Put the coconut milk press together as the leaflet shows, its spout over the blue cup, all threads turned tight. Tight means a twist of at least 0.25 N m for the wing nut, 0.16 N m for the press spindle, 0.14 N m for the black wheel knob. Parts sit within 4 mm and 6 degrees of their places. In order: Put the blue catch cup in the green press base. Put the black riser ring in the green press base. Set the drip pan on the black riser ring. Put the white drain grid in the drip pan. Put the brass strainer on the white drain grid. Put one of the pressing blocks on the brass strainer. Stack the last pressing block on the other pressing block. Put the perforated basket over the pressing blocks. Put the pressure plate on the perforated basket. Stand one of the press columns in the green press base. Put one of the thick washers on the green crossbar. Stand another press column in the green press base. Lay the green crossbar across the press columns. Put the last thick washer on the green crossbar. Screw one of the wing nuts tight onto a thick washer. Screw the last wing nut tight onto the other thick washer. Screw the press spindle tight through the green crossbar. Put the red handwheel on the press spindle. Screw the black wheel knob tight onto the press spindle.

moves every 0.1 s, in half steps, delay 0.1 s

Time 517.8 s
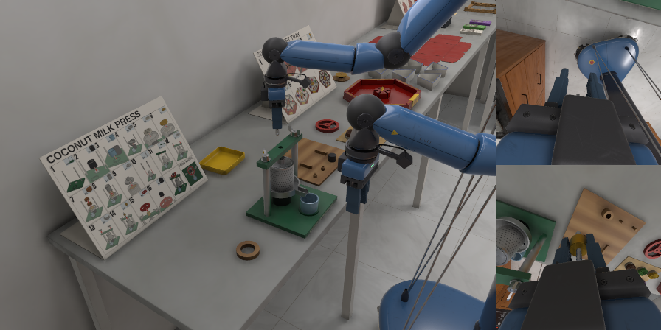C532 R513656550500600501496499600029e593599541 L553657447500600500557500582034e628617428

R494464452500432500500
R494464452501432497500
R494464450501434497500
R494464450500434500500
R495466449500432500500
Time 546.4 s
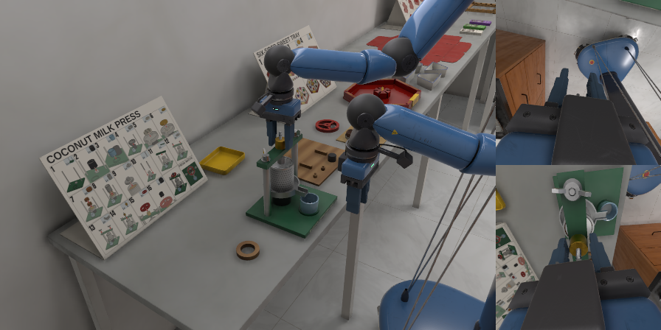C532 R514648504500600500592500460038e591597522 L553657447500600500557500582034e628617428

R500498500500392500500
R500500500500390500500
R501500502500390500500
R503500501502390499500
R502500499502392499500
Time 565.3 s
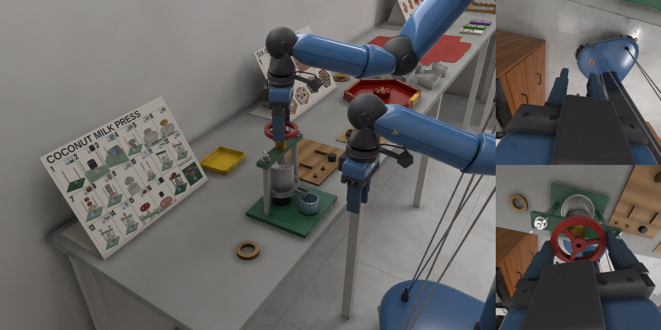C532 R514637504499600500521500598089e591596522 L553657447500600500557500582034e628617428

R500494500
R500492500
hold
hold
hold
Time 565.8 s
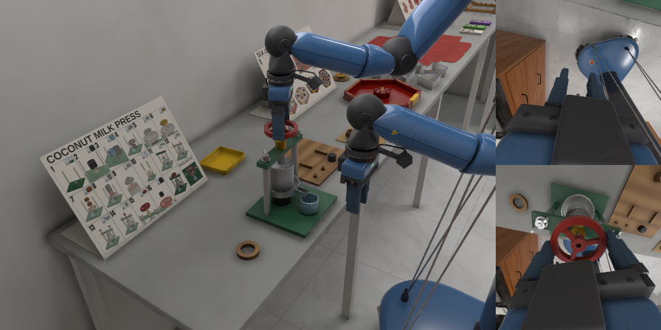C532 R514636504499600500521500598089e590596522 L553657447500600500557500582034e628617428

hold
R497500499
R496500500
R497500499
R500502500
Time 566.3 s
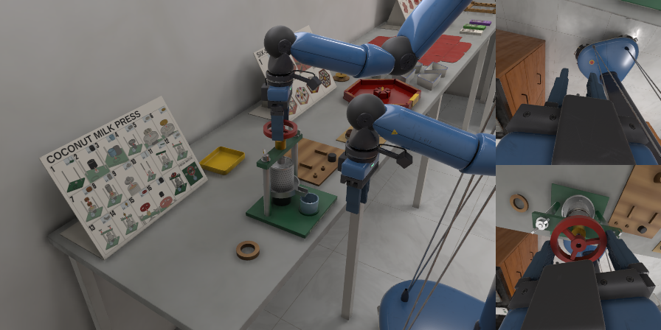C532 R513636504499600500521500598089e590596522 L553657447500600500557500582034e628617428

R502504499
R503506501
R500506500
R500504500
hold
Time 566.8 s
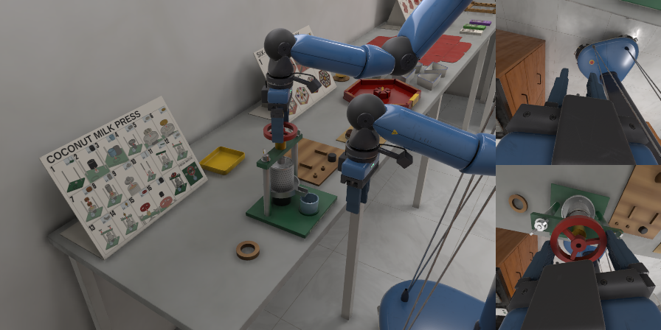C532 R514638504499600500521500598089e590596522 L553657447500600500557500582034e628617428

hold
hold
R500504500
R500510500
R500514500
R501516502
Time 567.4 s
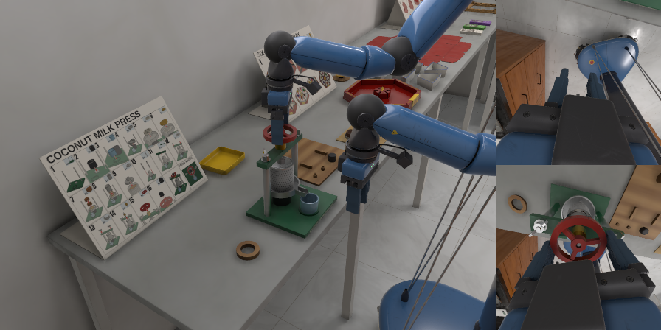C532 R514640504499600500521500598089e591596522 L553657447500600500557500582034e628617428

R500514500
R500510500
R502504499
hold
hold
R500502500500500500510
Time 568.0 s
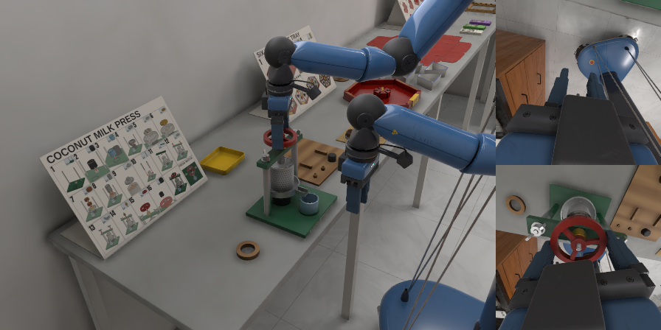C532 R514642504499600500521500598089e591597522 L553657447500600500557500582034e628617428

hold
hold
hold
hold
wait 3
R502490499
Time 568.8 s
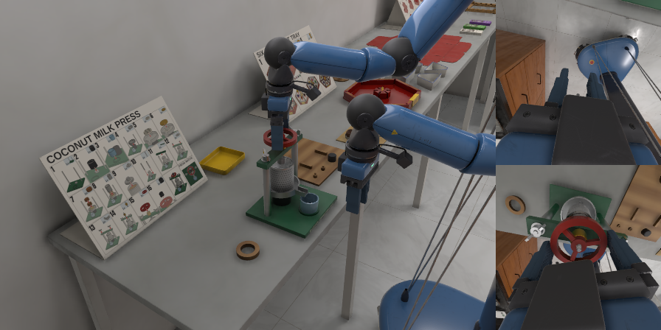C532 R513643504499600500521500598094e591597522 L553657447500600500557500582034e628617428

R504480503
R513470514495502504500
R526466527491504509460
R548474548487506511460
R564486567486508511460
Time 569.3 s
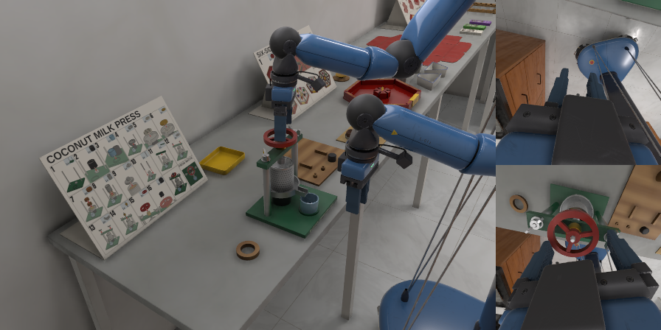C532 R516637507495600497523504597094e595600524 L553657447500600500557500582034e628617428

R571504574487510511500
R571518574492510506460
R568534572496510500463
R564550569500510496500
R556564566504512494500
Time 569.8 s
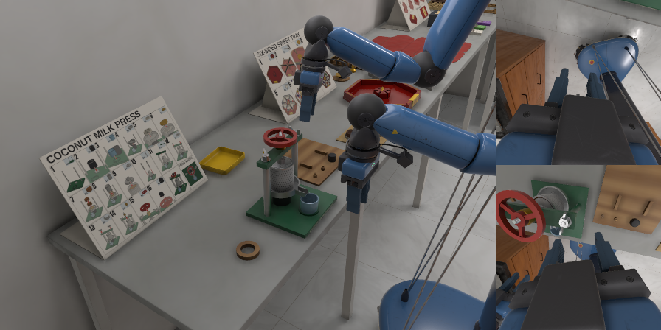C532 R535639527487598488530516594054e616611534 L553657447500600500557500582034e628617428

R549572565505516493500
R546576562505516491500
R544580559505516491500
R541582558507518492500
R540582556507518492500
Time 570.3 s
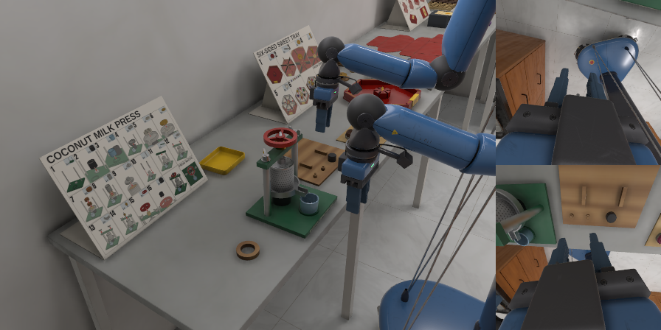C532 R548659544493599492544510589039e630615537 L553657447500600500557500582034e628617428

R535576550505518493500
R529570542506516495500
R522558532506512495500
R518546523505510496500
R509530514504506498500
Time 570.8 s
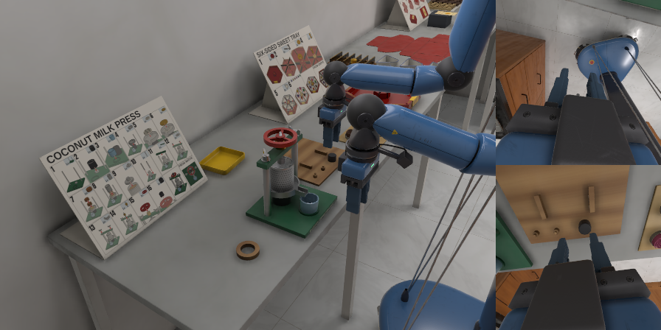C532 R557680557499600498558502582039e635616537 L553657447500600500557500582034e628617428

R505520506502504499500
hold
hold
hold
R500500500
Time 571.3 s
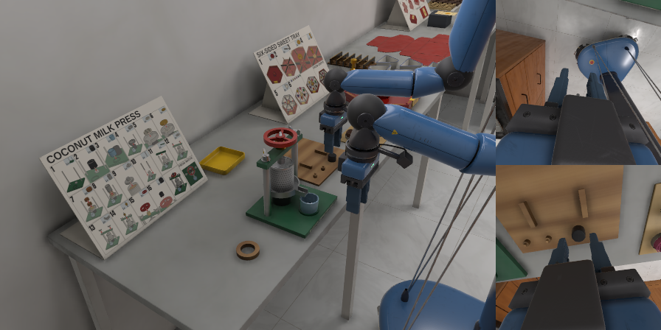C532 R559684559500600500561500580039e635616538 L553657447500600500557500582034e628617428

R500502500
R502512499
R502524499
R502534499
R501538497
R501530497
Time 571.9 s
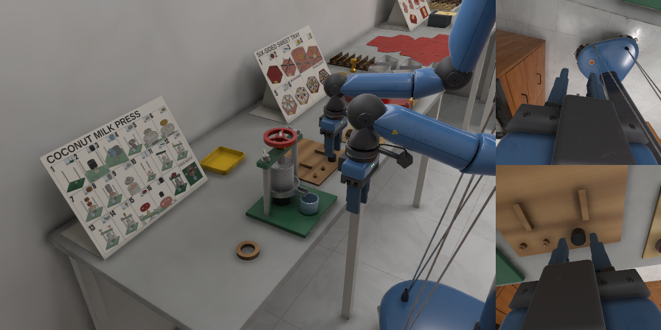C532 R559689559500600500561500580039e635616538 L553657447500600500557500582034e628617428

R500518500
hold
hold
R500500500500500500475
R500500500
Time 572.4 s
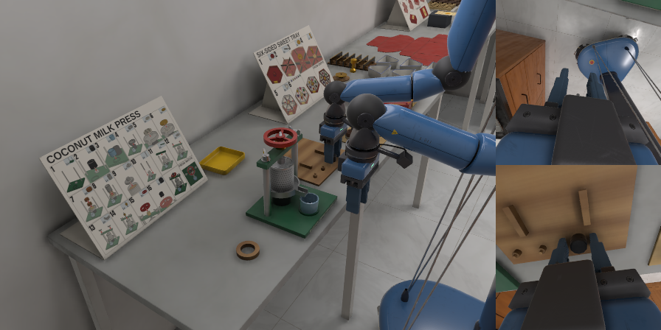C532 R559694559500600500561500580039e634616538 L553657447500600500557500582034e628617428

hold
hold
hold
hold
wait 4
R500492500
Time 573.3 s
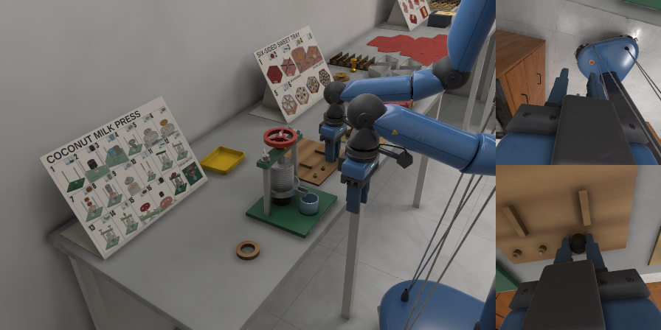C532 R559694559500600500561500580027e634616538 L553657447500600500557500582034e628617428

R500482500
R498468496502492499500
R495454494503478501500
R488446484503460501500
R481442474503446501500
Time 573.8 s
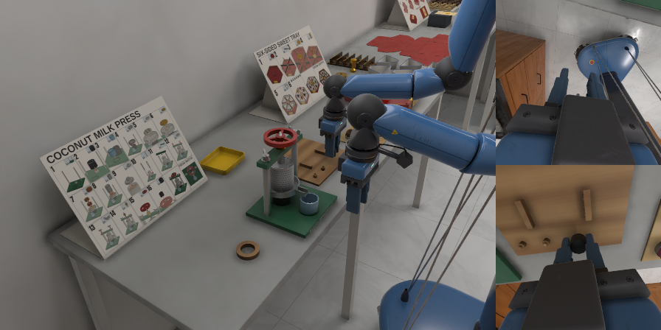C532 R558687558499600501554500584027e635616537 L553657447500600500557500582034e628617428

R474438468503438501500
R470438466503436501500
R468438462504436503500
R466438461504436503500
R467440458503436501500
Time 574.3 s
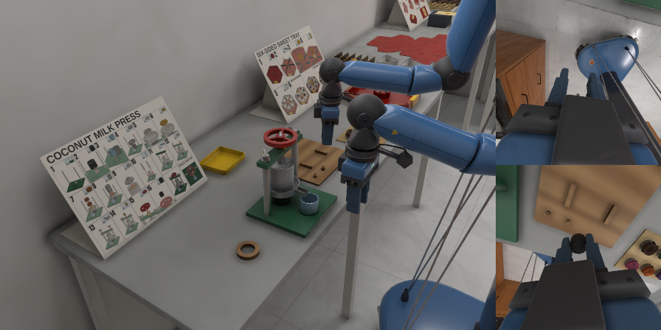C532 R551670549496600503499497600027e632615536 L553657447500600500557500582034e628617428

R467440458503436501500
R464438457504436503500
R464440457505438502500
R466442457505438502500
R463442456504436503500
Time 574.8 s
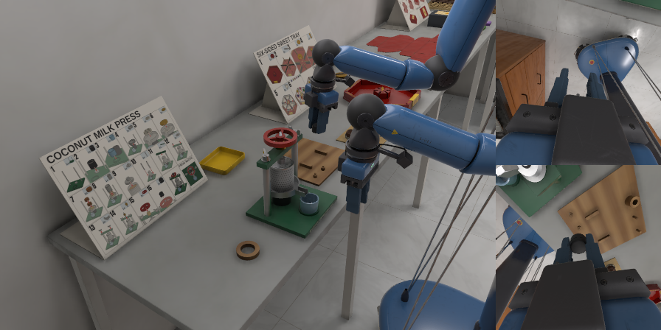C532 R542654538493600504442492581027e624614535 L553657447500600500557500582034e628617428

R460444455503436501500
R460446455504436500500
R459452451504436500500
R456458450504436500500
R451464450503436501500
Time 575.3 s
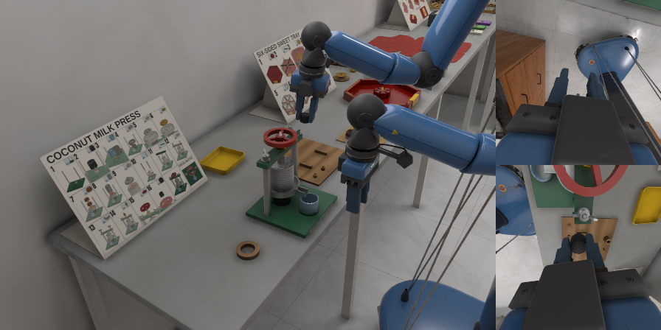C532 R531639525490599502406489532027e611609531 L553657447500600500557500582034e628617428

R451468448502436499500
R453474449503438496500
R459480451504438494500
R467488458503444492500
R474494468503452492500
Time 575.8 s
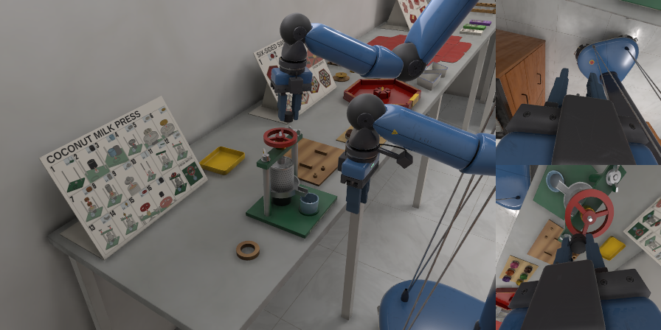C532 R518631511492600500404492472027e596601525 L553657447500600500557500582034e628617428

R482498477503460492500
R490500485501468493500
R497502493500480496500
R498504496501488497500
R499506498
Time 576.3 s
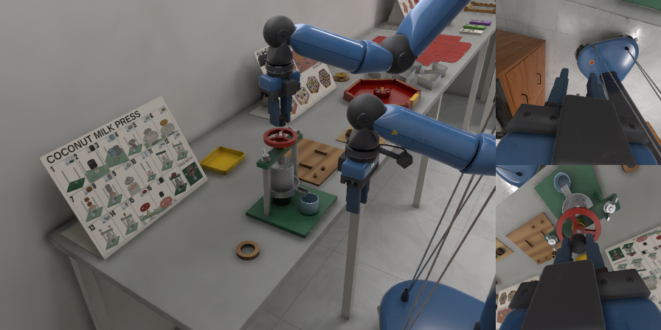C532 R513631505500600500419500441027e589594521 L553657447500600500557500582034e628617428

R500506500
R501506502
R501504502
hold
hold
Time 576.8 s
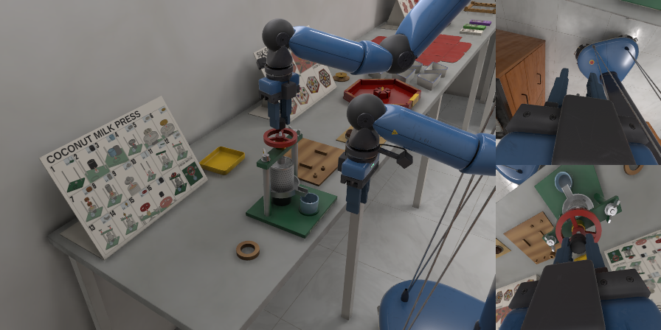C532 R513632505500600501421500439027e589594521 L553657447500600500557500582034e628617428

hold
R499506498
R499512498
R500512500
R500508500
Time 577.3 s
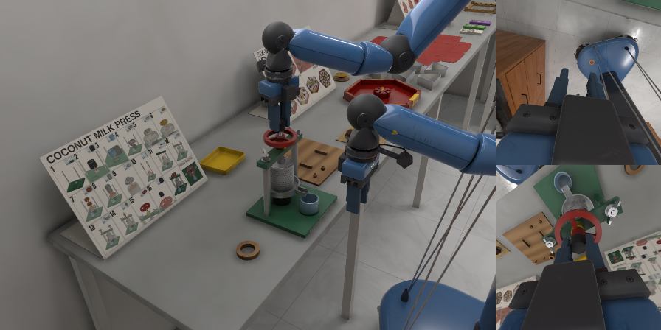C532 R513634505500600501421500439027e589595521 L553657447500600500557500582034e628617428

R500506500
R500506500
R502508499
R502508499
R500506500
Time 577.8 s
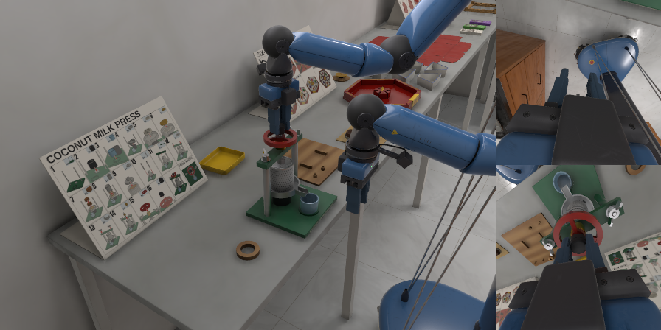C532 R513636504500600501421500439027e589595521 L553657447500600500557500582034e628617428

R501506502
hold
hold
R500500500500548500500
R500500500500598500500
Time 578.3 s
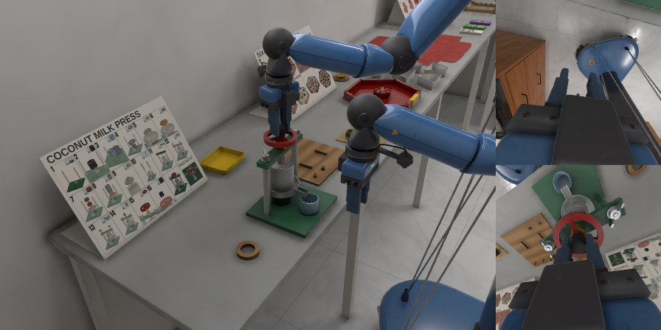C532 R513637505500600500418500443027e590595522 L553657447500600500557500582034e628617428

R500500500500614500500
R500500500500616500500
R500500500500616500500
R500500500500616500500
R497500499501616502500
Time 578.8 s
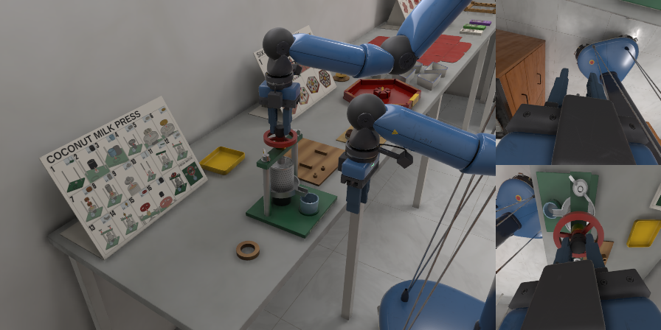C532 R514637505500600500411500546027e590595522 L553657447500600500557500582034e628617428

R497500499501616502500
R498500501500616500500
R498500501500616500500
R498500501501616502500
R498500501501618502500 L500500500
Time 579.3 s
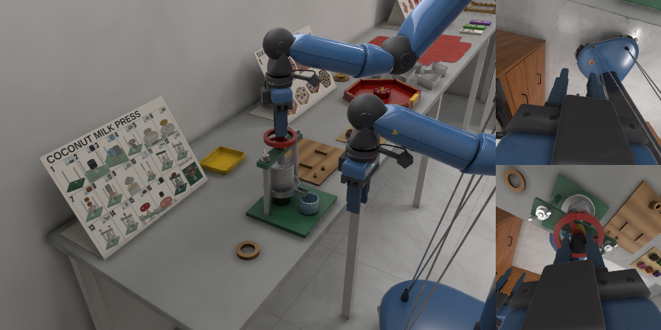C532 R514637504500600500502500600027e590595522 L553657447500600500557500582034e628617428

R498500501500618500500
R498500501500616500500
R498500501503616501500
R498500501502616499500
R498500501500616500500
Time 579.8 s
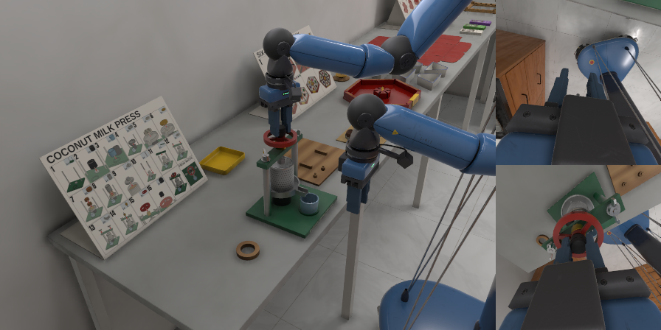C532 R514637504500600500590500543027e590595521 L553657447500600500557500582034e628617428

R499500503500616500500
R499498503500616500500
R501498502500616500500
R501498502500616500500
R501498502500610500510
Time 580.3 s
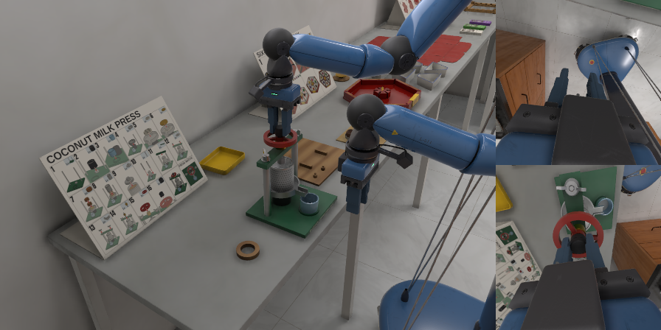C532 R513637504500600500579500439027e590595522 L553657447500600500557500582034e628617428

R501498502500578500500
R501498502500542500500
R501498502500518500500
hold
R502500499
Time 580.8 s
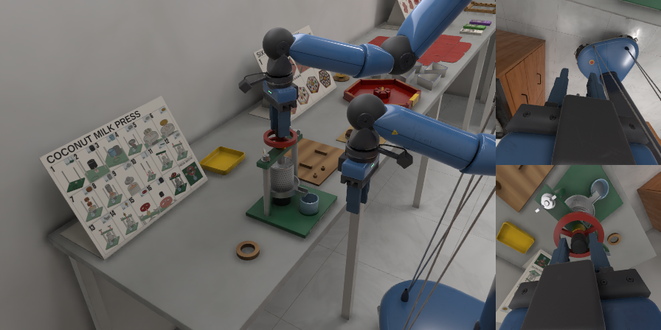C532 R513637505500600500538500408037e590595522 L553657447500600500557500582034e628617428

hold
hold
hold
R500500500500450500500
R500500500500400500500
R500498500500384500500
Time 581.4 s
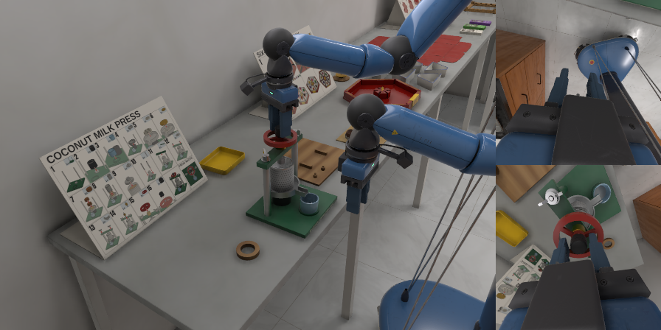C532 R513637504500600500561500421037e590595522 L553657447500600500557500582034e628617428

R500498500500382500500
R500500500500382500500
R500500500500384500500
R502500499500384500500
R502500499500382500500
